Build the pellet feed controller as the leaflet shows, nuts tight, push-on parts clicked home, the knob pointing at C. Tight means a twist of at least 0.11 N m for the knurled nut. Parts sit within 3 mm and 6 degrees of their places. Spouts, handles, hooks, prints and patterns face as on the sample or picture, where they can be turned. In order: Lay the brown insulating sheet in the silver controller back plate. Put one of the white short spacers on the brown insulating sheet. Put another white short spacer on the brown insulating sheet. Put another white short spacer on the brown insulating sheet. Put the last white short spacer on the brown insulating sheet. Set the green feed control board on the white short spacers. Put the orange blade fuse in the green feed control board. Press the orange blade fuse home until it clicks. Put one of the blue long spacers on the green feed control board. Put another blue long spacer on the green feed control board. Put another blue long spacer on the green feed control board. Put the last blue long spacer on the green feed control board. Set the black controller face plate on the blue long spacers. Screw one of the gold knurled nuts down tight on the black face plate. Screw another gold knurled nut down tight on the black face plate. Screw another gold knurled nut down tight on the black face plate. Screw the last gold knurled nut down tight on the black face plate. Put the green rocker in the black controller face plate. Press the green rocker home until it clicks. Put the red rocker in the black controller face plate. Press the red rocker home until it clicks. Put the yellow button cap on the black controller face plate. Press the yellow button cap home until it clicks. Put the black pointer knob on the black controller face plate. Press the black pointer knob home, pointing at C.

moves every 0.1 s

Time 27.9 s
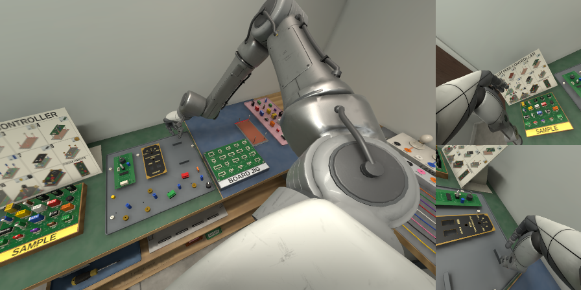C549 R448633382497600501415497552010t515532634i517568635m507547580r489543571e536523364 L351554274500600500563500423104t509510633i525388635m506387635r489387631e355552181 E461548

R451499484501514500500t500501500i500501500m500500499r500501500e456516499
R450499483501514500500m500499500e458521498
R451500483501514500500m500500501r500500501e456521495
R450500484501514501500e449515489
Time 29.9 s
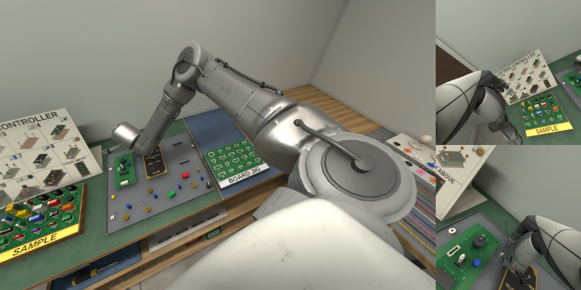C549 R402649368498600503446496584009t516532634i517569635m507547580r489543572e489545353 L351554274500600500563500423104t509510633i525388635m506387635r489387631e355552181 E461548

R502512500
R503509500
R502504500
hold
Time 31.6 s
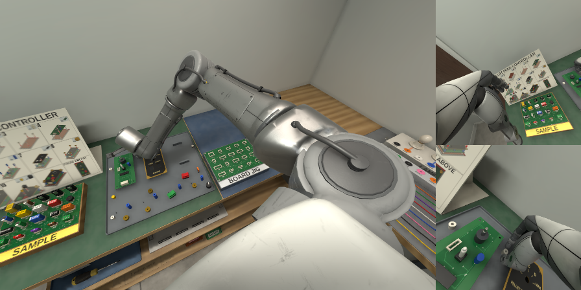C549 R403653368498600503446496584005t516536634i517566635m507547580r489543572e490549353 L351554274500600500563500423104t509510633i525388635m506387635r489387631e355552181 E461548

Rt500503500i500495500
Ri500495500
Rt501503501i501495500
Rt500502499i501496498m500500499r500500499
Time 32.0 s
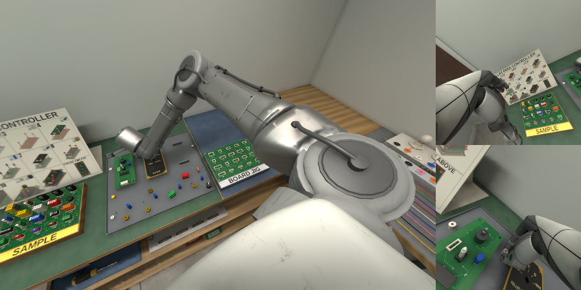C549 R403653368498600503446496584002t516537634i517562636m507547580r489543572e490549353 L351554274500600500563500423104t509510633i525388635m506387635r489387631e355552181 E461548

Rt500505498i501494497m500500496r500500497
R502495500
R501488500t501509498i501493499r500500497
R501480500t501509498m500500497r500500497
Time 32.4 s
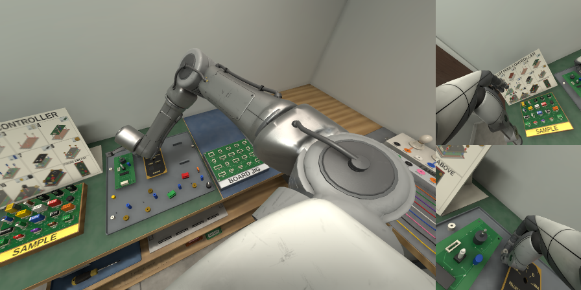C549 R403651368498600503446496584001t516537634i517561635m507547577r489544569e490548353 L351554274500600500563500423104t509510633i525388635m506387635r489387631e355552181 E461548

R503474500t501509498m500500497r500500497e501478500
R508465502i501491497m500500497r500500497
R516460506t500507498m500500497r500500497
R530469513m500500497r500501497
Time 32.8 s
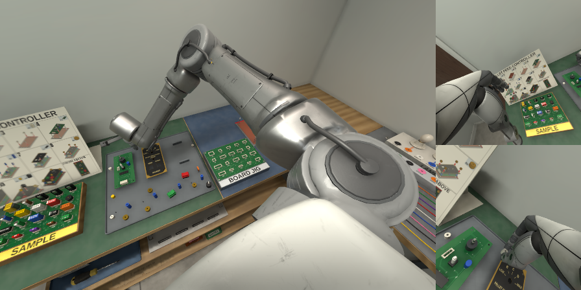C549 R406636370497600504446495584000t516538634i517561636m507547573r489544565e495535355 L351553274500600500563500423104t509510633i525388635m506387635r489387631e356552181 E461548

R543485518500501499500e533483514
R549495522t501508498m500501497e538490515
R550499523t501508498r500501499e540494514
R550501522499501500500e541497512
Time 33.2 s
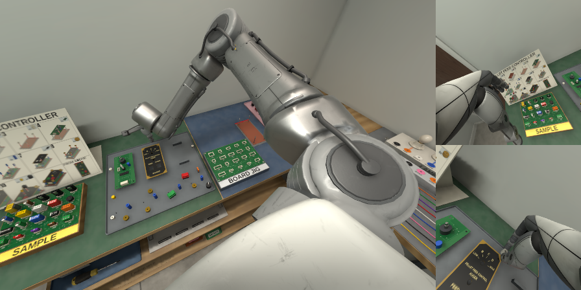C549 R425634378498600504447496585001t516537634i517561636m507548570r489545563e512531362 L351554274500600500563500423104t509510633i525388635m506387635r489387631e355552181 E461548

R550500521e547503512
R550500521e552509511
R550499522500501500500e548505507
R550499522e543500503
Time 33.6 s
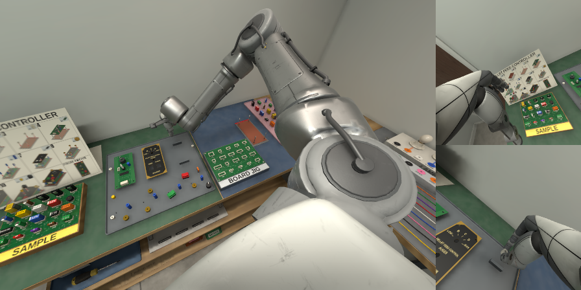C549 R446634388498600504448496585001t516537634i517561636m507549569r489545562e533532366 L351554274500600500563500423104t509510633i525388635m506387635r489387631e355552180 E461548

R549499521e540497500
R549500521e542499498
R550500521500501500500e545508497
R550499522
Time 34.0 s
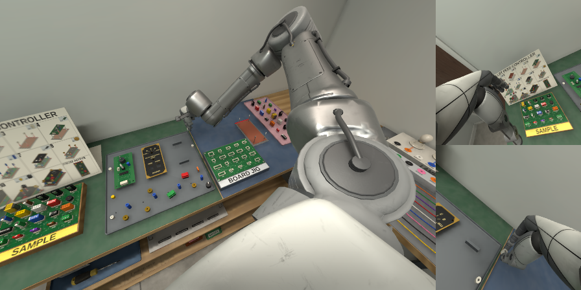C549 R467633397498600504449496586001t516537634i517561636m507549569r489545562e554531365 L351554274500600500563500423104t509510633i525388635m506387635r489387631e355552181 E461548

R550499522500501500500
R549500522
R548500521500501500500
R549500521e530495489
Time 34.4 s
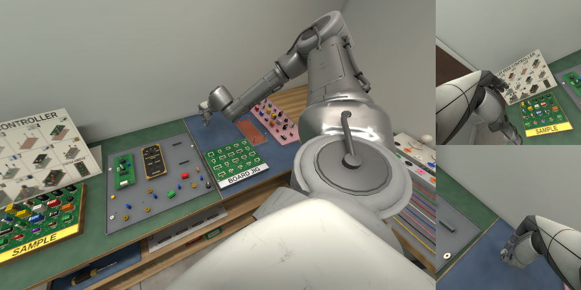C549 R488634407498600504450496586001t516537634i517561636m507549569r489545562e571532361 L351554274500600500563500423104t509510633i525388635m506387635r489387631e355553181 E461548

R549499521500501500500
R549498521
R549499521
R549499521500501500500
